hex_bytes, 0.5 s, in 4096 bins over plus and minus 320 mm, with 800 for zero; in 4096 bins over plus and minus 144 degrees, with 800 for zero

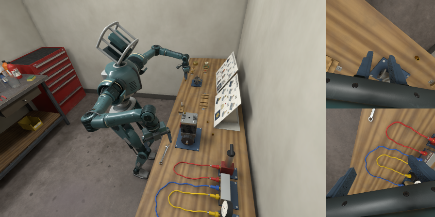R -83 683 547, 11 99 -4, 94 -10 32, 110. L 153 860 1521, 1 100 -1, -13 1 99, 32. Base. Camera 992, -6 63 77, 100 9 0

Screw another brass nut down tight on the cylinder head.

800800800800800800000728AEF9467FF7FF616B59800800800
